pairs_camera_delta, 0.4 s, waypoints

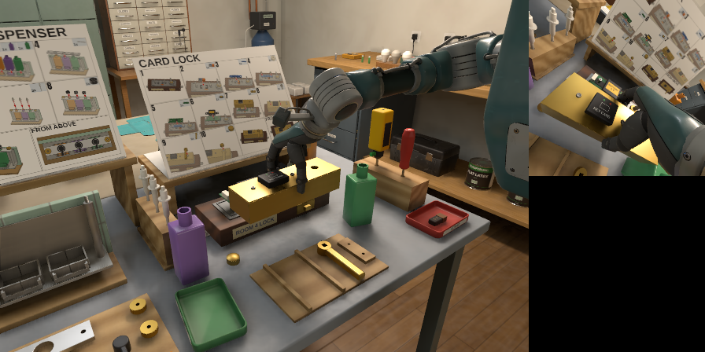R 49 7 777, 0 91 42, -57 -35 74, 72, tips 15 3 125, 24 90 125, 7 90 125, -10 43 56, -22 42 51. Camera 1288, -1 -90 -44

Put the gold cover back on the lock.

position x=-38 y=-74 z=+53 rotation rx=-0.3 ry=-0.1 rz=+0.6 grip=-15 thumb thumb_x=+2 thumb_y=+37 thumb_z=-5 index index_x=-1 index_y=-20 index_z=-1 middle middle_x=-1 middle_y=-19 middle_z=-3 ring ring_x=+0 ring_y=+0 ring_z=+0 little little_x=+0 little_y=+0 little_z=+0
